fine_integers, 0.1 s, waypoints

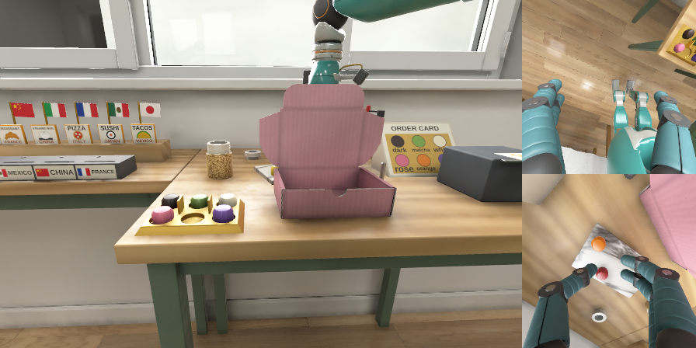R 618 -367 89, 0 1 -100, -58 82 1, 33, tips 0 -26 145, 12 25 147, -12 24 147. L 431 211 243, 0 0 -100, 0 -100 0, 126, tips 0 75 145, 12 -74 147, -12 -74 147. Base. Head -23 18. Camera 178 -37 169, 88 -37 -30, -39 -92 0
61768,-36667,8892,9504,-29919,-139,3304,0,-2567,14539,1152,2464,14677,-1152,2429,14655,43082,21065,24313,31400,20,27,12610,0,7514,14545,1152,-7402,14656,-1151,-7402,14656,0,0,0,-4038,3080

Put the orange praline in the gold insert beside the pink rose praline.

61212,-39480,8094,9390,-29959,-43,3347,0,-2578,14537,1152,2503,14670,-1152,2480,14649,43077,21017,24318,31410,13,2,12610,0,7513,14545,1151,-7402,14656,-1152,-7402,14656,-12,15,-1,-4038,3080
